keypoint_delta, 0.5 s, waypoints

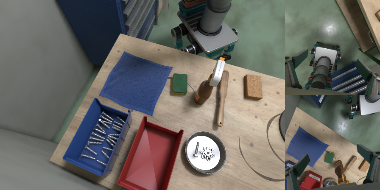R 135 421 529, 0 100 0, 92 0 40, 144. L 622 458 673, 0 100 0, -91 0 -40, 144. Camera 709, -3 92 39, 100 3 0

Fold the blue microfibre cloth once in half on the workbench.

R455526459569503498444497505
